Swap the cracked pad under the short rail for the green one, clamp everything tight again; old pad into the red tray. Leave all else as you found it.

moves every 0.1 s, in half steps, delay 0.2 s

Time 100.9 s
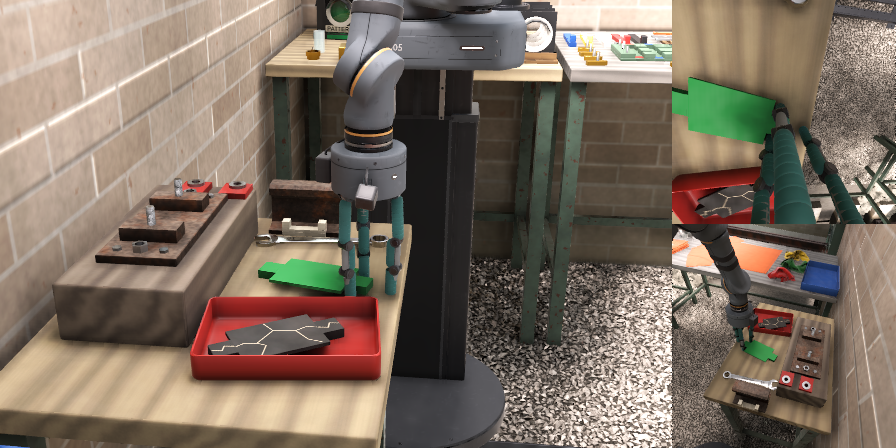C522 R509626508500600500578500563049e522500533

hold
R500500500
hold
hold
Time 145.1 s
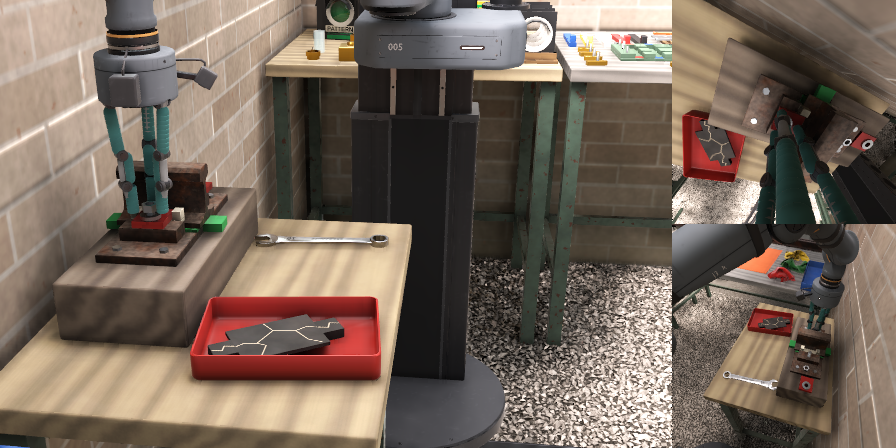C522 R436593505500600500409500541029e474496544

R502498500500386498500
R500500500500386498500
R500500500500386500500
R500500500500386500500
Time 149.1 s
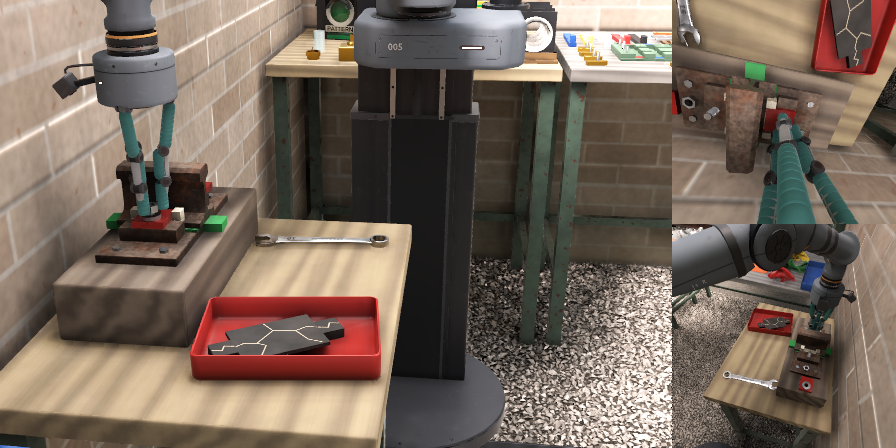C522 R436594505500600500561500421017e480510543

hold
R500500500500450500511
R500500500500402500500
R500500500500386500500
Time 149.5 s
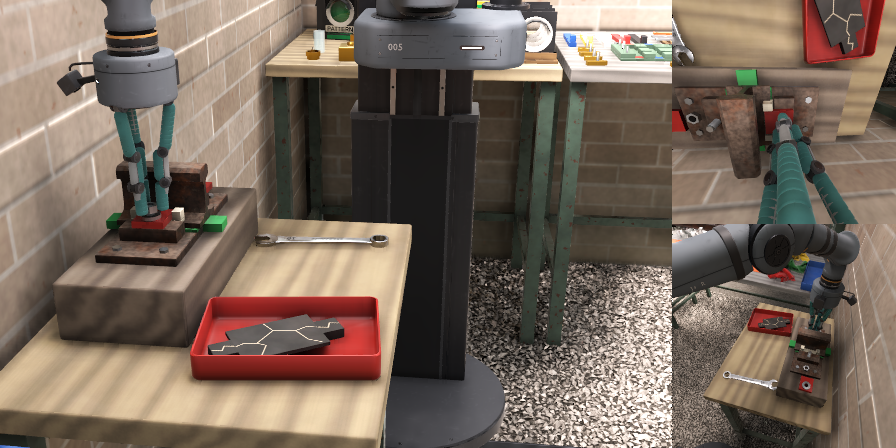C522 R436594505500600500561500421017e480509543

R500498500500386500500
R500498500500386500500
R500500500500384500500
R500500500500384498500
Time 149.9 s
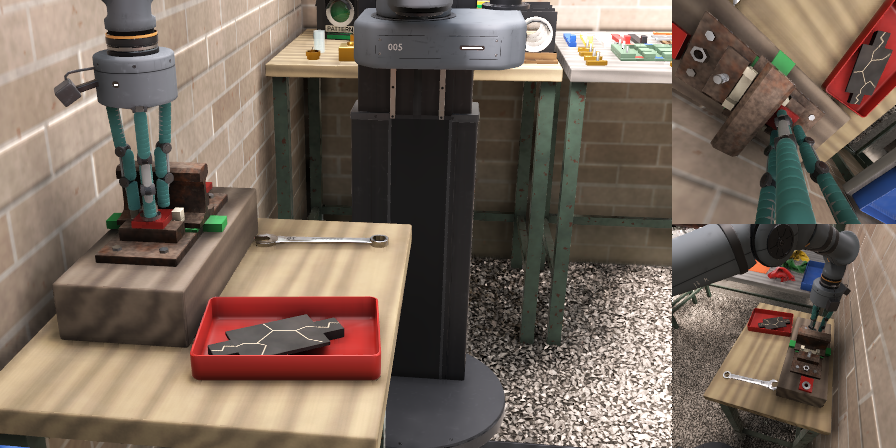C522 R436593505500600500599500484029e479506543

R500500500500386498500
R500500500500386500500
R502500500498384500500
R500498500498386498500
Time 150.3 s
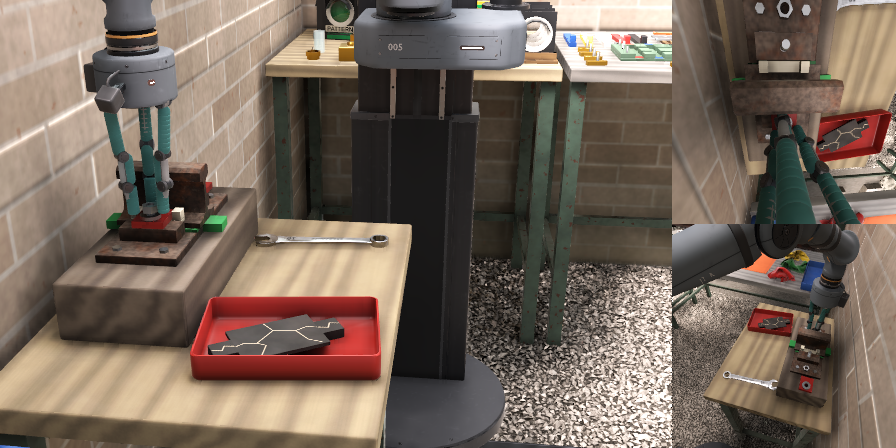C522 R436593505500600500576500565029e477502543

R498500500500386498500e495494503
R498500500500386500500
R502500500500386500500
R502500500500386500500
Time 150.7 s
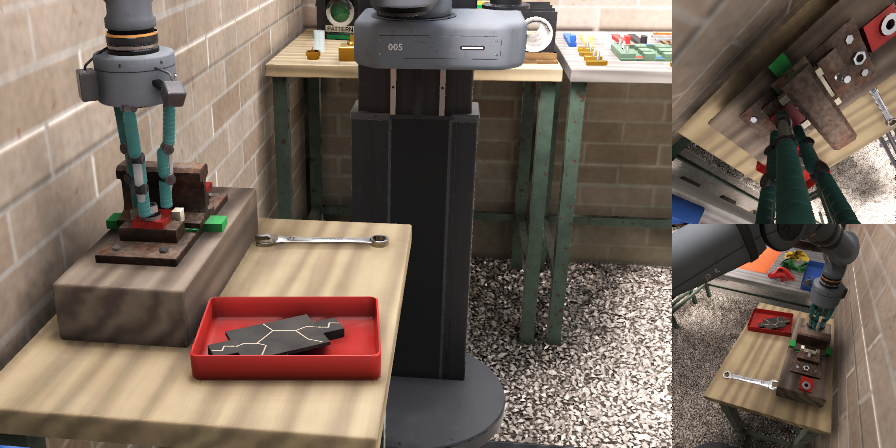C522 R436593505500600500498500600029e476499543

R500500500500386498500
R498500500500386498500
R500500500500388498500
R500500500500386500500
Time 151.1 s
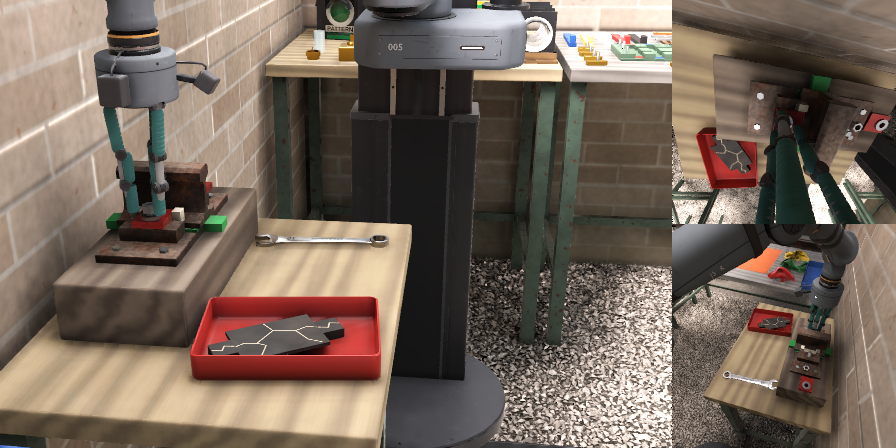C522 R436593505500600500416500554029e474496544

R500500500500384500500
R500500500500386500500
R500500500500386498500
R500500500500386498500
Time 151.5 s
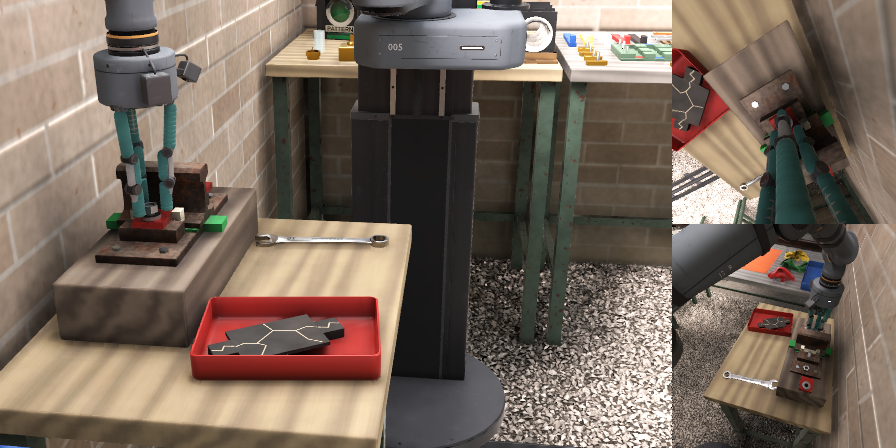C522 R436593505500600500405500470029e472494544

R500500500500396500482
R500500500500434500500
R500500500500476500500
hold
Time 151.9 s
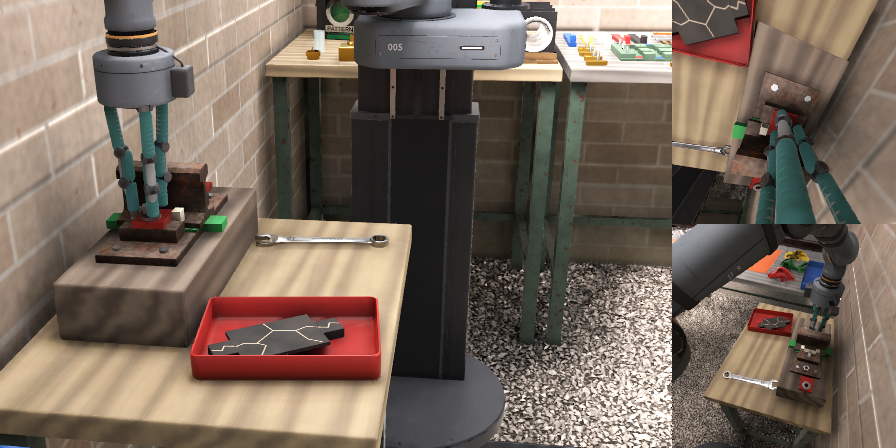C522 R436593505500600500449500414027e470493545

hold
hold
R500500500500508500500
R500500500500548500500
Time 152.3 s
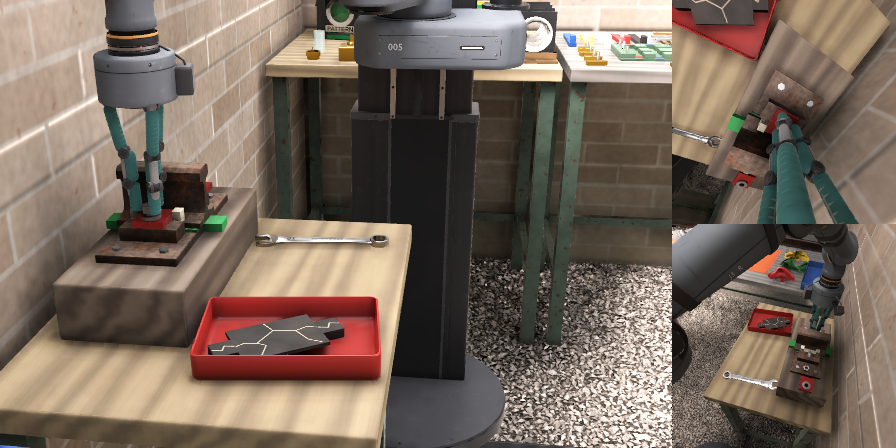C522 R436593505500600500458500409018e470493545

R500500500500592500500
R500500500500612500500
R500500500500616500500
R500500500500616500500
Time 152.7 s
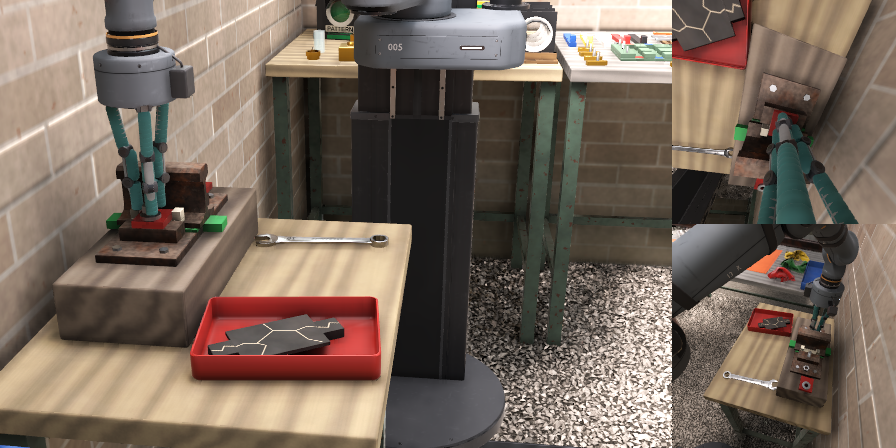C522 R436593505500600500422500437018e471494544

R500500500500614500500e514510498
R500500500500614502500
R500500500500616502500
R500500500500614500500
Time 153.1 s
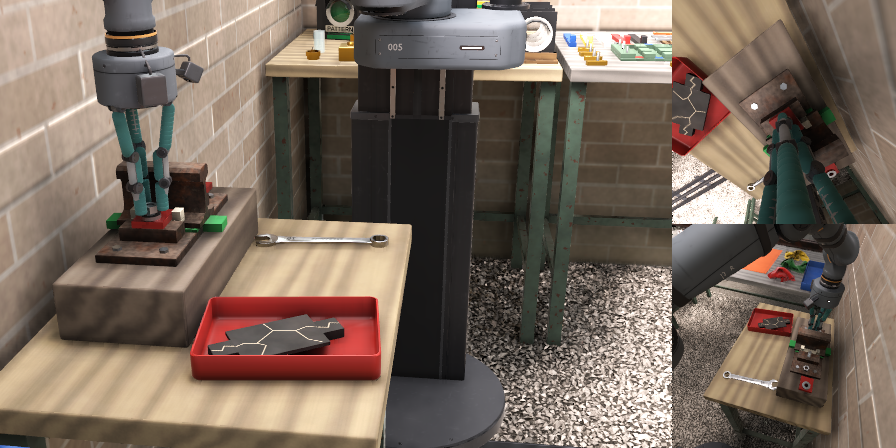C522 R436594505500600500400500509018e473495544

R500500500500614500500
R500500500500616500500
R500500500500614500500
R500500500500614502500
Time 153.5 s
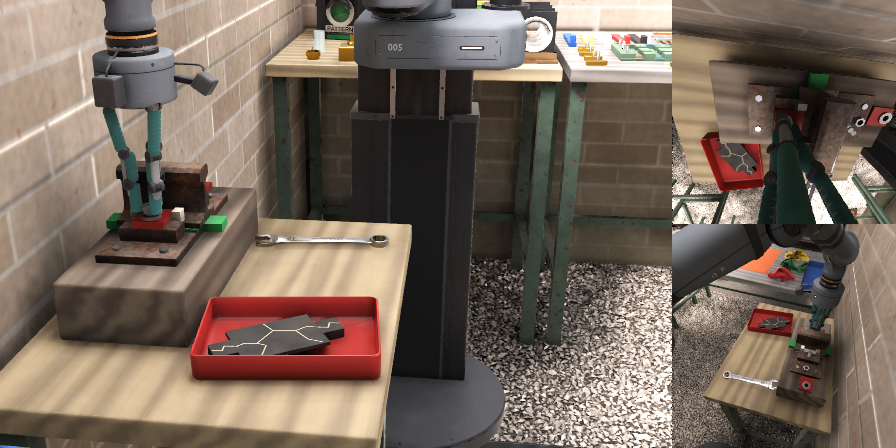C522 R436594505500600500444500583018e475497543

R500500500500614502500
R500500500500616500500
R500500500500616500500e512522500
R500500500502614500500
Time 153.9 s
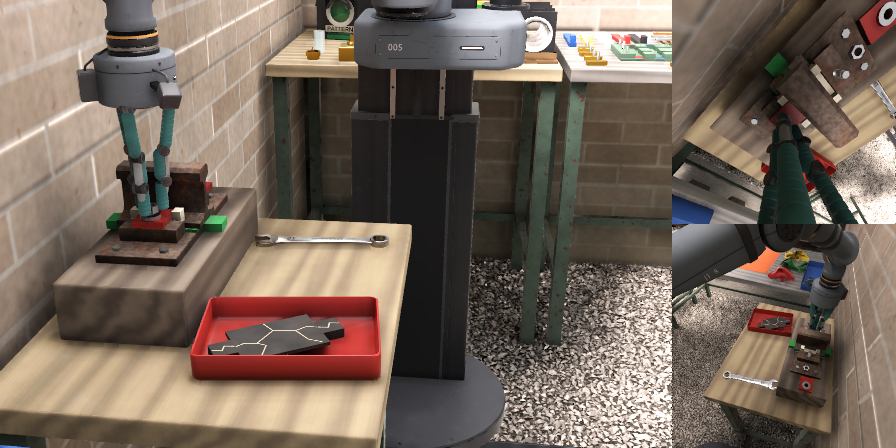C522 R436594505500600499537501593018e477500543

R500500500502614500500
R500500500500614502500
R500500502500614502500
R500500500500614500500
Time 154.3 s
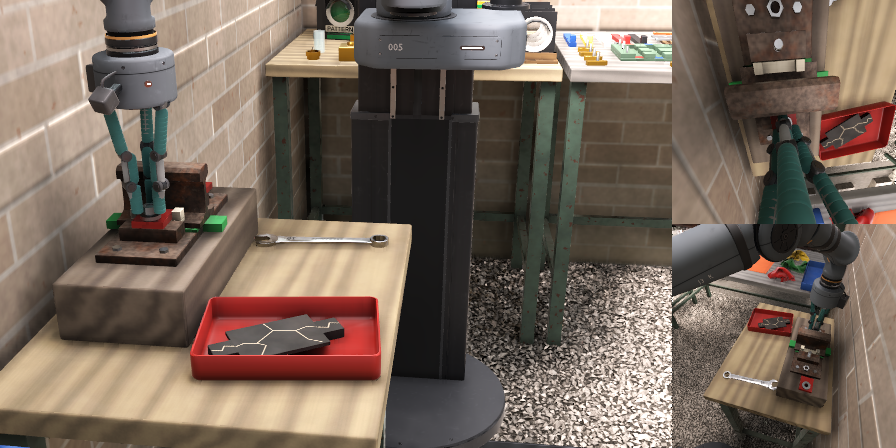C522 R436594505500600500591500541018e478504543

R500500500500616500500
R500500500500616500500
R500500500502606500500
R500500500502566500500
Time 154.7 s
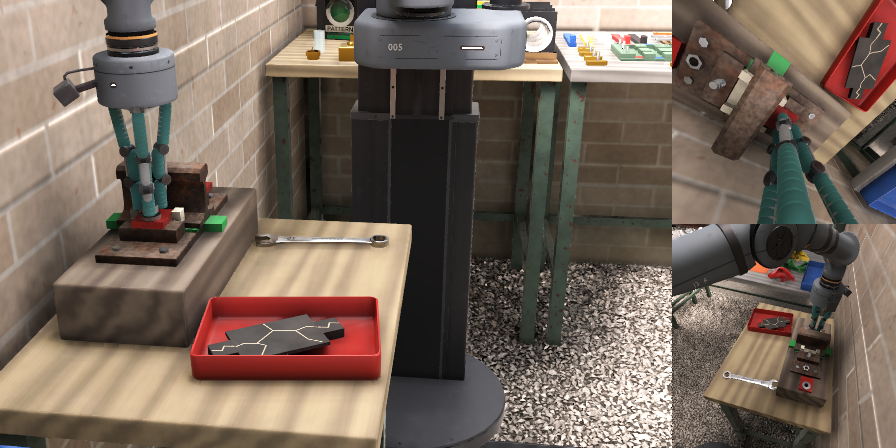C522 R436594505500600499590500456018e479507543

hold
hold
R500500502500500500500
hold
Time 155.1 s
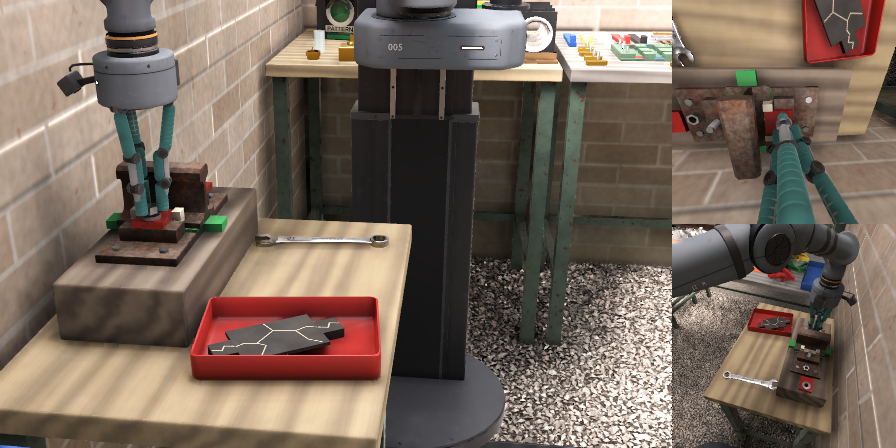C522 R436594505500600500557500418018e480510543

hold
R500500500500452500511
R500500500500402500500
R500500500500386500500
R500500502500386500500
